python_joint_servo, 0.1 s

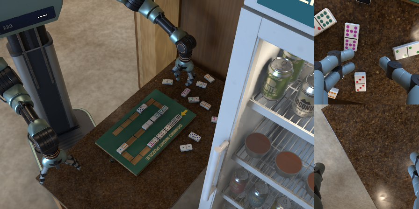R joints 33 -14 57 -12 -91 -82, 579 -107 110, 0 0 -100, 0 100 0, 126, tips 0 -75 146, 12 74 147, -12 74 147. L joints -6 52 69 56 -72 15, 352 603 60, -1 -1 -100, -84 -54 1, 37, tips 0 28 145, 12 -27 146, -12 -26 146. Torso joints 823. Base. Camera 1370 -104 1398, -55 30 -78, 48 88 0
right.servo_j([0.581, -0.252, 0.993, -0.209, -1.588, -1.434])
right.gripper.move(0.126)
right.move_thumb(0.000, -0.075, 0.146)
right.move_index(0.012, 0.074, 0.147)
right.move_middle(-0.012, 0.074, 0.147)
left.servo_j([-0.105, 0.907, 1.199, 0.976, -1.249, 0.266])
left.gripper.move(0.037)
left.move_thumb(0.000, 0.028, 0.145)
left.move_index(0.012, -0.027, 0.146)
left.move_middle(-0.012, -0.026, 0.146)
torso.move(0.823)
base.move(0.000, 0.000, 0.000)

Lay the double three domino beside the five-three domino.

left.servo_j([-0.105, 0.957, 1.063, 1.063, -1.190, 0.176])
left.move_thumb(0.000, 0.027, 0.145)
left.move_index(0.012, -0.026, 0.146)
